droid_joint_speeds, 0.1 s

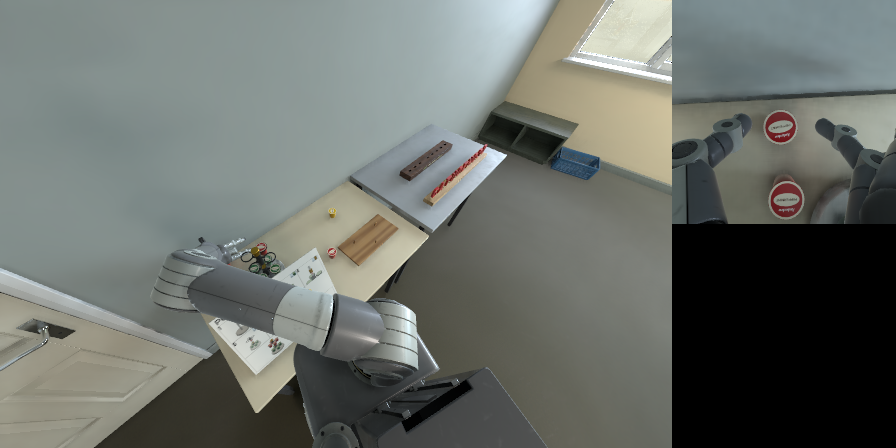R joints -56 74 -29 77 37 11 88, 702 397 896, 51 7 -86, 22 -97 5, 75, tips 0 -50 176, 30 125 157, 0 48 178, -30 125 157. Torso joints 956. Base. Camera 9 126 1819, 57 -26 -78, -41 -91 0

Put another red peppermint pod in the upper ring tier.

[0.03, 0.00, 0.06, 0.02, -0.01, -0.05, -0.04, 0.52, 0.000, 0.022, 0.000, 0.000, 0.000, 0.000, 0.000, -0.022, 0.000, 0.000, 0.000, 0.000, 0.000, 0.000, 0.000, 0.00]
